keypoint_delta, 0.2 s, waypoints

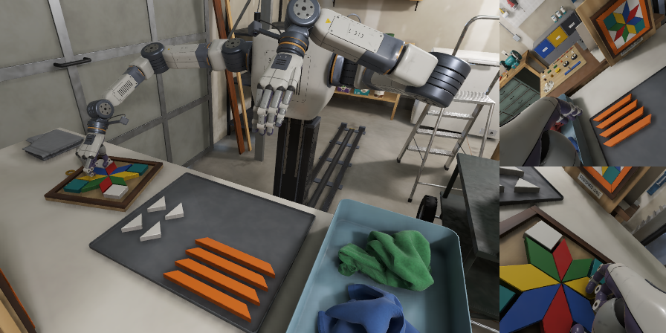R -521 583 902, 4 100 -1, -21 -1 -98, 30, tips 16 16 107, 16 78 108, 6 44 67, -10 41 58, -22 40 53. L 51 249 620, 0 100 0, 45 0 89, 96, tips 15 12 123, 21 -106 124, 4 -106 125, -13 -107 122, -28 -104 102. Base. Camera 608, 1 52 86, 100 -3 0

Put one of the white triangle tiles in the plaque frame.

R500499500501500505499500496t500500500i500501500m500500506r500500504l501500502 L500500500 B500500500
